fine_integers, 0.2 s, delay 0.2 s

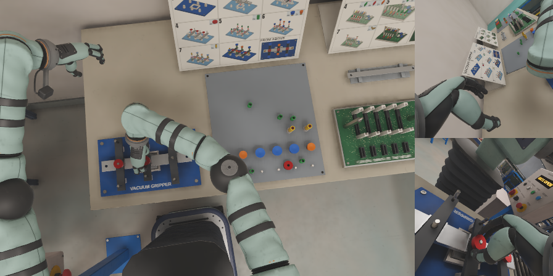R 435 59 59, 1 0 -100, -92 39 -1, 28, tips 13 19 105, 20 59 106, 5 60 105. L 662 124 296, 0 0 -100, -49 87 0, 50, tips 13 -8 105, 20 -71 106, 5 -71 106. Base. Camera 308 -125 1042, 17 -2 -99, -15 -99 0
43452,5850,5916,-17314,26178,-81,2798,1284,1869,10462,2015,5867,10565,516,5987,10497,66227,12380,29561,-7927,30372,-21,4999,1263,-806,10463,2034,-7063,10551,541,-7068,10565,0,0,0

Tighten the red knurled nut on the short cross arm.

43493,5855,5877,-11215,29349,-125,881,1355,3029,10187,1938,5129,10389,515,5536,10400,66221,12382,29566,-7926,30366,1,5002,1267,-783,10464,2032,-7118,10550,539,-7121,10566,1,2,0
